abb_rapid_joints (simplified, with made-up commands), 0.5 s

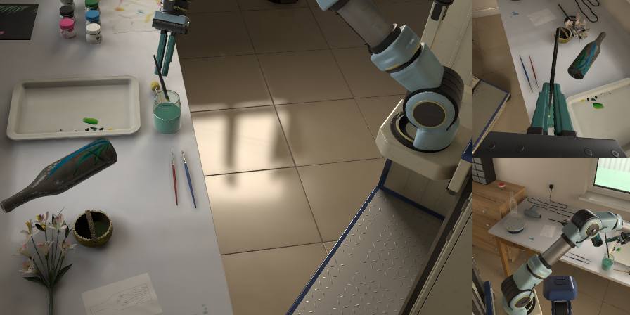R joints 78 48 -10 71 48 81 57, 383 -727 973, 63 23 -74, 34 -94 0, 6. Torso joints 630. Camera 1314 46 1923, -60 -35 -72, -56 83 6
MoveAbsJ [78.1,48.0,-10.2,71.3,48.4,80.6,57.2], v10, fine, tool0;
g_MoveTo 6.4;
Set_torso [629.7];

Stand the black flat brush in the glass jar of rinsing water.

MoveAbsJ [79.7,53.4,-9.5,72.4,49.1,76.2,51.9], v150, fine, tool0;
g_MoveTo 0.0;
